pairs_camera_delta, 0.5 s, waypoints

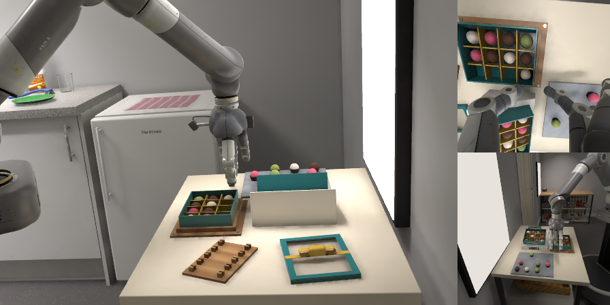R 10 55 1331, 8 96 25, 9 -26 96, 40, tips 0 -33 176, 30 125 157, 0 31 178, -30 121 160. Base. Camera 515, -9 -96 -28

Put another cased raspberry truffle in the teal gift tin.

position x=+60 y=-35 z=+160 rotation rx=+5.8 ry=-0.2 rz=-0.7 grip=+1 thumb thumb_x=+0 thumb_y=+0 thumb_z=+0 index index_x=+0 index_y=+1 index_z=-1 middle middle_x=+0 middle_y=+0 middle_z=+0 ring ring_x=+0 ring_y=+5 ring_z=-4 | base forward=+0 left=+0 turn_left=+0.0
